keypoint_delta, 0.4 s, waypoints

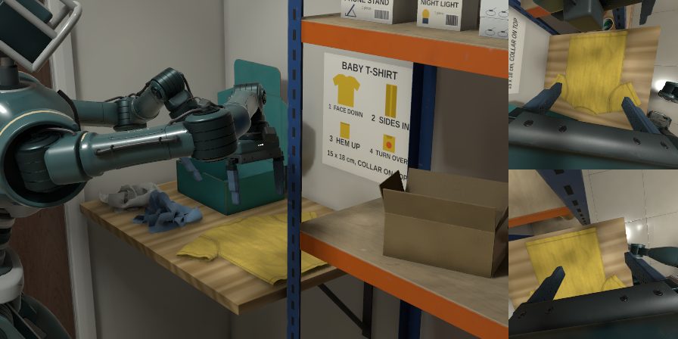R 3 570 1559, 9 98 -19, -78 -5 -62, 110. L -91 533 1678, 52 86 -4, -76 44 -48, 110. Base. Camera 754, 0 31 95, 100 1 0

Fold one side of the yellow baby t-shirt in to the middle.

R500500500 L454561501400475463402587504
